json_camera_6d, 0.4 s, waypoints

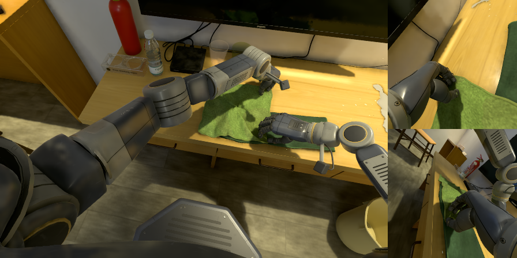R 243 28 655, -24 29 93, -81 -58 -2, 18, tips 15 31 124, 21 63 125, 4 64 125, -13 64 122, -28 66 109. L 279 -153 769, 4 47 88, -76 58 -28, 20, tips 15 -29 124, 21 -64 125, 4 -64 125, -12 -65 122, -27 -66 109. Camera 1105, 0 -50 -86
{"right": {"position": [0.243, 0.028, 0.655], "rotation": [-0.535, 0.758, -0.374, -0.812, -0.584, -0.022], "gripper": 0.018, "thumb": [0.015, 0.031, 0.124], "index": [0.021, 0.063, 0.125], "middle": [0.004, 0.064, 0.125], "ring": [-0.013, 0.064, 0.122], "little": [-0.028, 0.066, 0.109]}, "left": {"position": [0.279, -0.153, 0.769], "rotation": [0.645, 0.660, -0.385, -0.763, 0.583, -0.279], "gripper": 0.020, "thumb": [0.015, -0.029, 0.124], "index": [0.021, -0.064, 0.125], "middle": [0.004, -0.064, 0.125], "ring": [-0.012, -0.065, 0.122], "little": [-0.027, -0.066, 0.109]}}

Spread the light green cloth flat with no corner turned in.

{"right": {"position": [0.243, 0.029, 0.658], "rotation": [-0.538, 0.752, -0.380, -0.809, -0.588, -0.017], "gripper": 0.024, "thumb": [0.016, 0.024, 0.125], "index": [0.021, 0.064, 0.125], "middle": [0.004, 0.064, 0.125], "ring": [-0.013, 0.064, 0.122], "little": [-0.028, 0.066, 0.109]}, "left": {"position": [0.280, -0.158, 0.777], "rotation": [0.652, 0.653, -0.386, -0.757, 0.597, -0.268], "gripper": 0.019, "thumb": [0.014, -0.031, 0.124], "index": [0.021, -0.064, 0.126], "middle": [0.004, -0.065, 0.125], "ring": [-0.012, -0.064, 0.122], "little": [-0.027, -0.066, 0.109]}}
